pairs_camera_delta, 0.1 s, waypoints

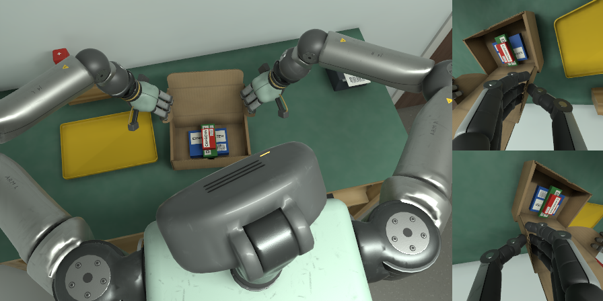R 76 -139 1149, -38 29 88, -83 32 -46, 0, tips 0 -10 144, 23 5 146, 0 6 146, -23 7 147. L -185 -117 1137, 35 22 91, -91 -14 38, 0, tips 0 7 144, 23 -5 145, 0 -8 147, -23 -10 147. Base. Camera 2004, 0 -41 -91

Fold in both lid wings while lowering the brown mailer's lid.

R: position x=-13 y=+7 z=-2 rotation rx=-0.4 ry=+2.6 rz=+17.5 thumb thumb_x=+0 thumb_y=+12 thumb_z=-6 index index_x=+0 index_y=-4 index_z=-2 middle middle_x=+0 middle_y=-6 middle_z=-3 ring ring_x=+0 ring_y=-14 ring_z=-7 | L: position x=+13 y=+5 z=-1 rotation rx=+1.0 ry=-2.7 rz=-17.5 grip=+1 thumb thumb_x=+0 thumb_y=-13 thumb_z=-7 index index_x=+0 index_y=+2 index_z=-1 middle middle_x=+0 middle_y=+11 middle_z=-5 ring ring_x=+0 ring_y=+11 ring_z=-5 | base forward=+0 left=+0 turn_left=+0.0
